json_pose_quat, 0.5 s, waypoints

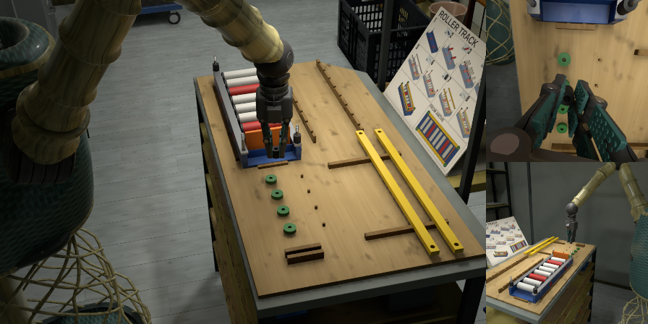R 578 -288 145, 0 -1 -100, 87 -50 1, 15. Base. Camera 12 -1339 989, 33 73 -60, 89 -45 -5
{"arm": {"position": [0.578, -0.288, 0.145], "rotation": [0.005, 0.866, 0.500, -0.002], "gripper": 0.015}, "base": [0.000, 0.000, 0.000]}

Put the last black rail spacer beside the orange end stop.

{"arm": {"position": [0.555, -0.159, 0.158], "rotation": [0.002, 0.910, 0.414, 0.000], "gripper": 0.000}}
